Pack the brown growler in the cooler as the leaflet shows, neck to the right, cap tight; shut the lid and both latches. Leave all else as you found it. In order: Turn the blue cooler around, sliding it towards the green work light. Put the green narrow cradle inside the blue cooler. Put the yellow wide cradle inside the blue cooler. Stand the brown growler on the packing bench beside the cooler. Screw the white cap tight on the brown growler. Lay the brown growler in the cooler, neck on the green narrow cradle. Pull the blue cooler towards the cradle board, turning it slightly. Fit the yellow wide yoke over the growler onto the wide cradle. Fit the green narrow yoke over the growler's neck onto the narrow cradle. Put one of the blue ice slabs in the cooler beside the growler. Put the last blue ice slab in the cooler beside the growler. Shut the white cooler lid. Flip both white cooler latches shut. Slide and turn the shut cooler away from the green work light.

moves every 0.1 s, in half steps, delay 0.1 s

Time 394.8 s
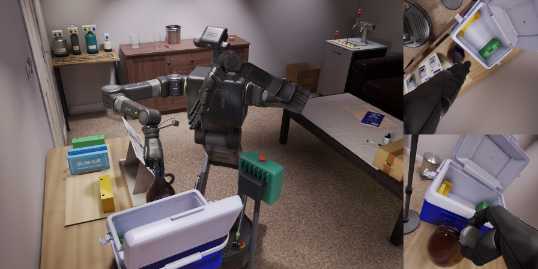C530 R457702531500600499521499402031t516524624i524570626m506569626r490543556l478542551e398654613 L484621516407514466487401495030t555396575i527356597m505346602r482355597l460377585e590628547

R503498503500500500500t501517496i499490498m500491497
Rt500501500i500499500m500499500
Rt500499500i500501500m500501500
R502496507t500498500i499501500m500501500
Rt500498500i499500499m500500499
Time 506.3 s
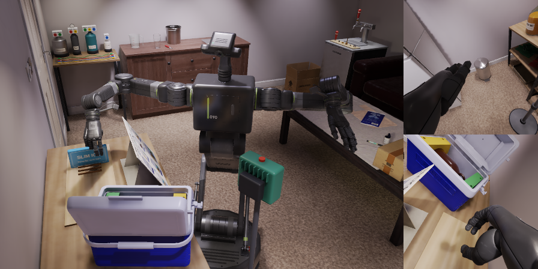C530 R383704577501600498520498402028t515525624i523568625m506568626r490540566l478539559e402661672 L621666529472595487456499590029t555396574i526357597m504347602r483355598l460377585e664662610

R429520610488492497500
R432522609490492498500
R435524605490492498500
R435528603490494498500
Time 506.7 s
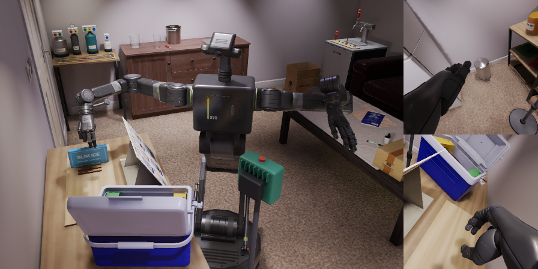C530 R369708599504599490524489404028t515525624i523568625m506568626r490540566l478539559e409666682 L621666529472595487456499590029t555396574i526357597m504347602r483355598l460377585e664662609

R438530600492494498500
R440532600492494498500
R440532600492494500500
R443530595494494500500
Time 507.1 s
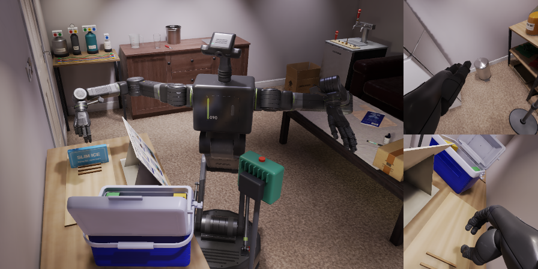C530 R356715620506598483528482406028t515525624i523568625m506568626r490540566l478539559e411671684 L621666528473595487456499590029t555396574i526357597m504347602r483355598l460377585e664662609

R451526581494496499500
R466518555496496499500
R483508527
R495500505
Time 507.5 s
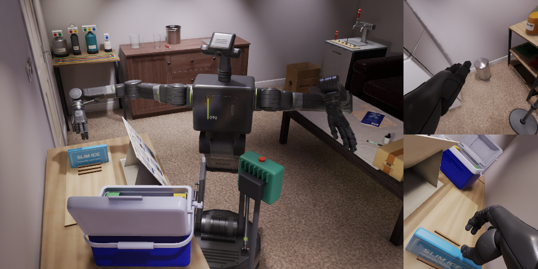C530 R348719633507598479530478407028t515525624i523568625m506568626r490540566l478539559e408673680 L621666529473595487456499590029t555396574i526357597m504347602r483355598l460377585e664662609

hold
hold
hold
hold
hold
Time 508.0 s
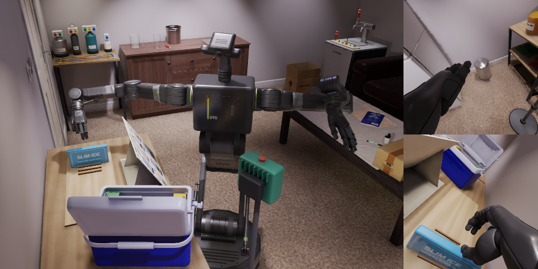C530 R348719633506598480530479407028t515525624i523568625m506568626r490540566l478539559e408673679 L621666529473595487456499590029t555396574i526357597m504347602r483355598l460377585e664662609

R501498496
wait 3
R500506498t500496500i500505500m500505500
R500514498t500491500i500509500m500509500
R500524498
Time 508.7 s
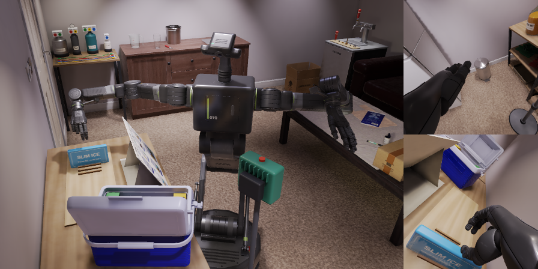C530 R348720633506598480530479407036t514521624i523573625m506573626r490540566l478539559e408673679 L621666529473595487456499590029t555396574i526357597m504347602r483355598l460377585e664662609

R502528499
R500530498
R500530498
R500532498
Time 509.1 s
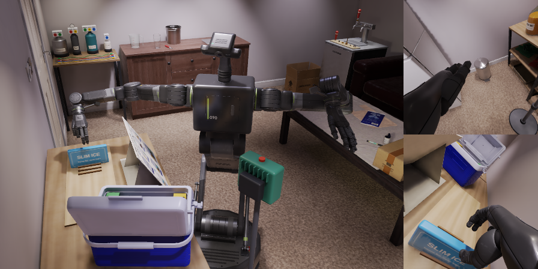C530 R348727632507598480530479407046t514516624i523577625m506577626r490540566l478539559e408676678 L621666529473595487456499590029t555396574i526357597m504347602r483355598l460377585e664662609

R502534499
R502534499
R500534498
R500530498
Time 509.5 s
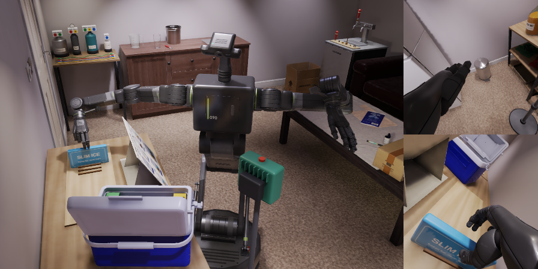C530 R348734633507598480530479407046t514516624i523577625m506577626r490540566l478539559e408679677 L621666529473595487456499590029t555396574i526357597m504347602r483355598l460377585e664662609

R500522498
R500512498
hold
hold
